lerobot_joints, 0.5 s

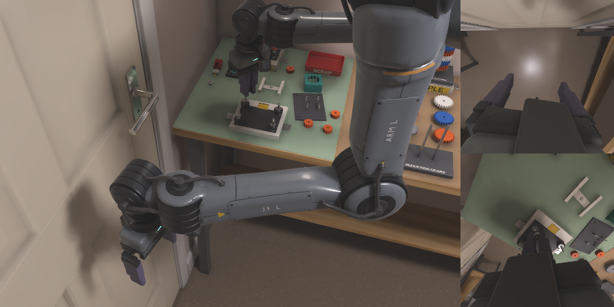R joints -3 2 -20 96 18 -92 30, 396 -146 80, 1 0 -100, -48 -88 0, 11. L joints -10 -6 31 101 -27 -90 -4, 330 380 70, 0 0 -100, 0 -100 0, 94. Torso joints 786. Base. Camera -23 729 852, 33 -61 -72, -88 -47 0
{"right_j1.pos": -3.4, "right_j2.pos": 1.8, "right_j3.pos": -19.9, "right_j4.pos": 95.6, "right_j5.pos": 18.3, "right_j6.pos": -91.5, "right_j7.pos": 30.4, "right_grip.pos": 12, "left_j1.pos": -9.6, "left_j2.pos": -5.9, "left_j3.pos": 30.7, "left_j4.pos": 101.3, "left_j5.pos": -26.8, "left_j6.pos": -90.2, "left_j7.pos": -4.4, "left_grip.pos": 100, "t1.pos": 785.7, "forward.pos": 0.0, "left.pos": 0.0, "turn_left.pos": 0.0}

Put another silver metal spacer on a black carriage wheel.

{"right_j1.pos": -16.0, "right_j2.pos": 6.5, "right_j3.pos": -21.3, "right_j4.pos": 107.7, "right_j5.pos": 19.9, "right_j6.pos": -90.3, "right_j7.pos": 31.1, "right_grip.pos": 0, "left_j1.pos": -9.6, "left_j2.pos": -5.8, "left_j3.pos": 30.6, "left_j4.pos": 101.3, "left_j5.pos": -26.8, "left_j6.pos": -90.1, "left_j7.pos": -4.3, "left_grip.pos": 100, "t1.pos": 785.7, "forward.pos": 0.0, "left.pos": 0.0, "turn_left.pos": 0.0}
